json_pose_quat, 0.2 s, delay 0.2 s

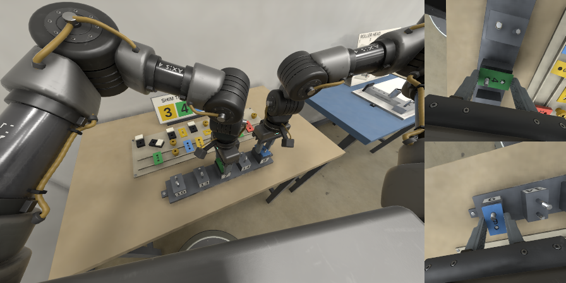R 415 -263 925, 0 0 -100, -22 98 0, 33. L 379 -95 923, 0 0 -100, 98 21 0, 59. Base. Head -10 50. Camera 126 -14 1364, 63 -11 -77, -17 -99 0
{"right": {"position": [0.415, -0.263, 0.925], "rotation": [0.001, 0.110, -0.994, -0.001], "gripper": 0.033}, "left": {"position": [0.379, -0.095, 0.923], "rotation": [0.003, 0.628, 0.778, -0.001], "gripper": 0.059}, "base": [0.000, 0.000, 0.000], "head": [-0.173, 0.881]}

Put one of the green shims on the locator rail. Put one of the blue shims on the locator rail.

{"right": {"position": [0.414, -0.262, 0.916], "gripper": 0.000}, "left": {"position": [0.379, -0.096, 0.916], "gripper": 0.050}, "base": [0.000, 0.000, 0.001], "head": [-0.175, 0.881]}
